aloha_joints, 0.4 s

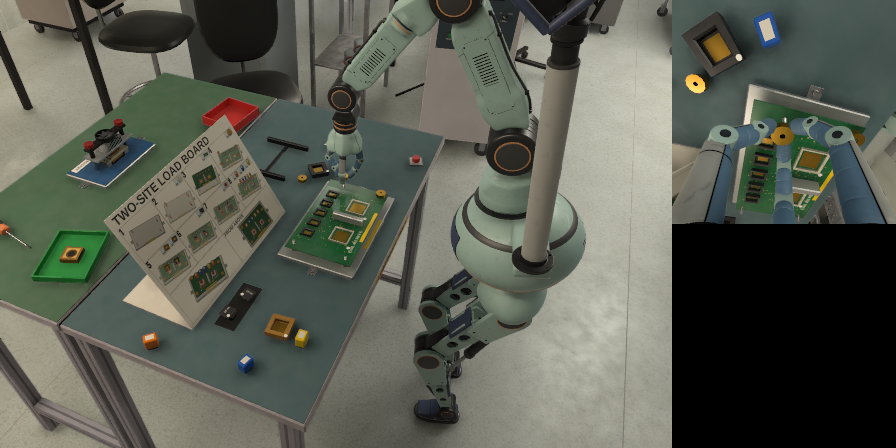R joints 4 15 123 1 34 -160, 382 -28 73, 0 0 -100, -91 42 0, 19, tips 0 -18 146, 14 8 146, -16 9 146. Torso joints 275. Base. Camera 161 1122 987, 15 -71 -68, -98 -21 1
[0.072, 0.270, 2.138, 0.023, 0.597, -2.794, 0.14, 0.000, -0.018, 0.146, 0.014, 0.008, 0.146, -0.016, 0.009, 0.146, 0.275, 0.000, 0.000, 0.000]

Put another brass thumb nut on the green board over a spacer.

[0.071, 0.290, 2.150, 0.024, 0.566, -2.793, 0.03, 0.000, -0.002, 0.138, -0.004, -0.002, 0.136, 0.002, -0.002, 0.134, 0.275, 0.000, 0.000, 0.000]
